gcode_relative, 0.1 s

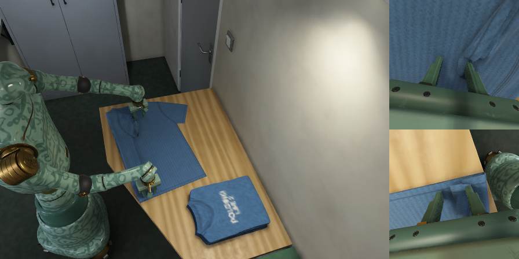R 488 -243 28, -1 1 -100, -99 -11 1, 44. L 551 280 27, -1 0 -100, -99 -13 1, 44. Base. Camera 410 -952 1381, 25 59 -77, 94 -33 5

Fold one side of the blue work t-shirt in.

T1 G91 G1 X5.1 Y0.4 Z0.2
T2 G91 G1 X5.2 Y0.8 Z-0.5
